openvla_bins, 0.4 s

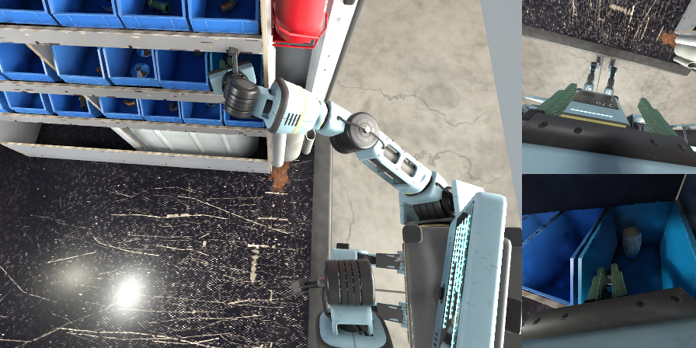R -97 -311 807, -25 -66 71, 95 -30 5, 10. L 179 235 649, 20 31 93, 9 -95 30, 110. Camera 1448, -4 -30 -95

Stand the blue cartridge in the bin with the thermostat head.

128 128 141 123 129 128 1 128 128 128 128 128 128 255
